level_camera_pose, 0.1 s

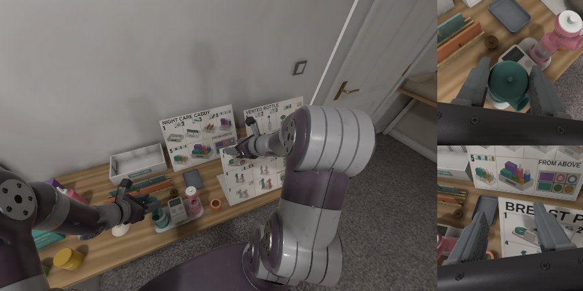R 62 501 485, -52 63 58, 74 -1 67, 58. L -252 607 305, 33 71 62, 88 0 -48, 50. Base. Camera 817, 0 71 70, 100 0 0
R516625371448563558574499567058 L437652326533571562588500452050 B500500500

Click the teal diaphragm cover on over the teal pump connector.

R515625371 L437655326533571562588501452040
